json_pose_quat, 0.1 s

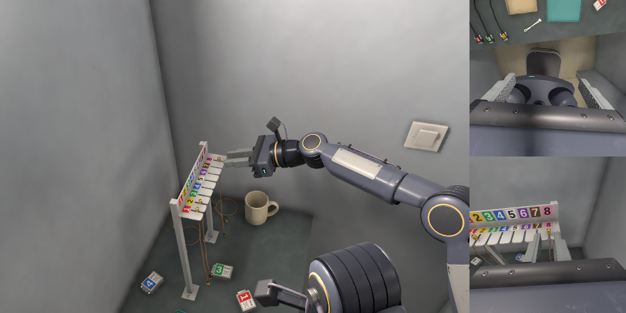R 732 -441 1177, 92 19 -34, 20 -98 0, 22. L 377 -29 1281, 0 0 -100, 0 -100 0, 110. Camera 393 193 1859, 33 -65 -68, -89 -45 -1
{"right": {"position": [0.732, -0.441, 1.177], "rotation": [0.058, -0.815, -0.081, -0.570], "gripper": 0.022}, "left": {"position": [0.377, -0.029, 1.281], "rotation": [0.001, -1.000, 0.000, 0.001], "gripper": 0.110}}

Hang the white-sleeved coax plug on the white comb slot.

{"right": {"position": [0.733, -0.443, 1.177], "rotation": [0.057, -0.815, -0.080, -0.571]}, "left": {"position": [0.376, -0.029, 1.281], "rotation": [0.000, -1.000, 0.000, 0.000]}}
